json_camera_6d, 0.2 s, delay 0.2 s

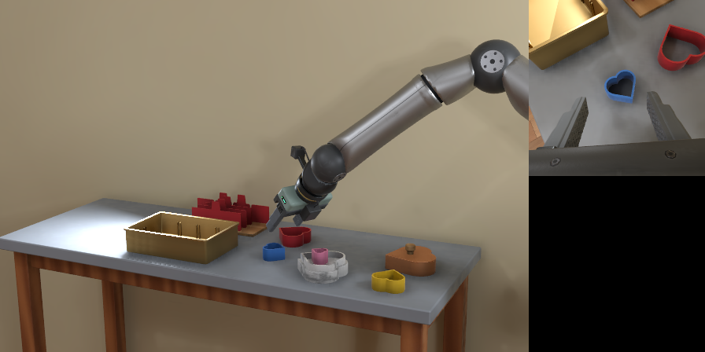R 45 101 1796, -38 57 73, 82 -15 55, 62. Camera 615, -1 -97 -23
{"arm": {"position": [0.045, 0.101, 1.796], "rotation": [-0.418, -0.810, 0.411, 0.823, -0.146, 0.549], "gripper": 0.062}}

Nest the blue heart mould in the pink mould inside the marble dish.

{"arm": {"position": [0.028, 0.111, 1.813], "rotation": [-0.285, -0.815, 0.505, 0.930, -0.107, 0.351], "gripper": 0.062}}
